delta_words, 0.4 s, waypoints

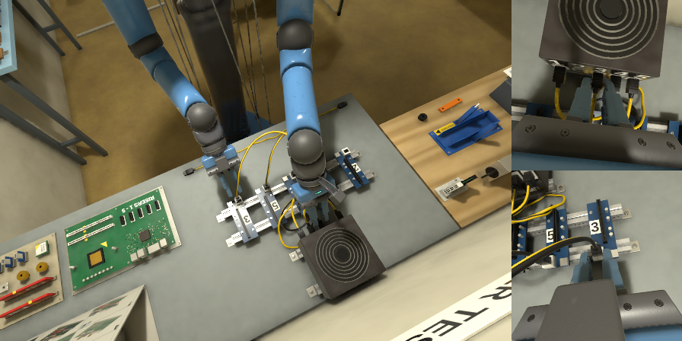R -109 701 252, 31 68 -67, -91 0 -42, 20. L 123 682 163, 22 85 -49, -91 0 -41, 20. Base. Camera 777, -6 91 40, 100 7 0

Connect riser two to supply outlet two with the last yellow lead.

R left 28 up 65 away 37 tipaway 2 ccw 12 tipleft 21 L right 14 up 60 away 99 tipaway 4 ccw 18 tipleft 1 B500500500
